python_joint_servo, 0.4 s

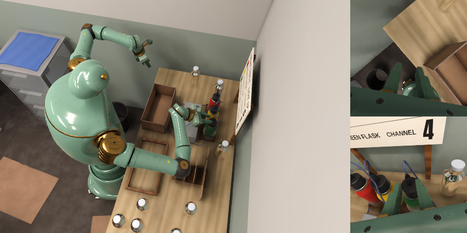R joints 74 39 -79 112 48 -112 124, 598 -210 216, 81 -28 -51, -33 -95 0, 28. L joints 83 71 -75 125 102 -98 83, 458 308 216, 33 -2 -94, -3 -100 1, 28. Torso joints 320. Base. Camera 118 -691 1355, 24 44 -87, 89 -45 2
right.servo_j([1.288, 0.678, -1.378, 1.957, 0.846, -1.946, 2.164])
right.gripper.move(0.028)
left.servo_j([1.455, 1.233, -1.305, 2.185, 1.785, -1.715, 1.443])
left.gripper.move(0.028)
torso.move(0.320)
base.move(0.000, 0.000, 0.000)

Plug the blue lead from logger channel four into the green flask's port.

right.servo_j([1.339, 0.660, -1.272, 2.193, 1.362, -2.411, 2.464])
right.gripper.move(0.056)
left.servo_j([1.454, 1.233, -1.306, 2.185, 1.783, -1.715, 1.443])
